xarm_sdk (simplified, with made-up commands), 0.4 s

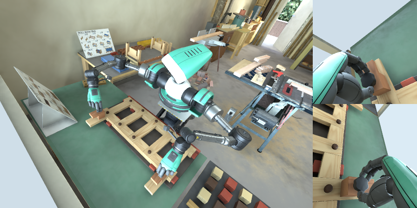R 545 -272 134, 0 -1 -100, 46 89 -1, 28, tips 12 26 124, 25 69 125, 6 68 124, -10 40 62, -21 40 56. L 552 290 134, 0 2 -100, -100 -4 0, 29, tips 16 -25 124, 23 -70 125, 6 -68 125, -10 -41 62, -21 -40 56. Base. Camera 914 402 849, -64 -42 -65, -65 74 16
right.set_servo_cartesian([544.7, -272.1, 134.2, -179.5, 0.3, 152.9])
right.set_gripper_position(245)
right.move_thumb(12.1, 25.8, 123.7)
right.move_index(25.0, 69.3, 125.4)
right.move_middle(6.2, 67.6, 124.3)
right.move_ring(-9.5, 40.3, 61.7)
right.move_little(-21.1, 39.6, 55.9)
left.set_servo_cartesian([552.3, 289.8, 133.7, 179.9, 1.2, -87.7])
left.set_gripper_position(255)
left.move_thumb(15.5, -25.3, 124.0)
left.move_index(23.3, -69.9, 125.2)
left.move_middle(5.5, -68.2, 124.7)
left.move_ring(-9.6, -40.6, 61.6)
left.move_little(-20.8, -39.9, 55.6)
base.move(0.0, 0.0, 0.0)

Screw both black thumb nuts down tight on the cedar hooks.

right.set_servo_cartesian([543.4, -272.0, 134.0, -179.7, 0.4, 103.4])
right.set_gripper_position(123)
right.move_thumb(17.8, 37.2, 120.9)
right.move_index(22.4, 61.5, 123.6)
right.move_middle(5.8, 63.2, 122.6)
right.move_ring(-9.4, 41.2, 57.3)
right.move_little(-21.1, 40.8, 52.5)
left.set_servo_cartesian([553.9, 290.5, 134.5, 180.4, 1.0, -137.2])
left.set_gripper_position(125)
left.move_thumb(15.5, -41.9, 119.2)
left.move_index(23.0, -61.5, 123.2)
left.move_middle(5.6, -59.9, 122.0)
left.move_ring(-9.6, -41.5, 57.3)
left.move_little(-20.9, -39.9, 53.1)
base.move(0.0, 0.1, 0.0)
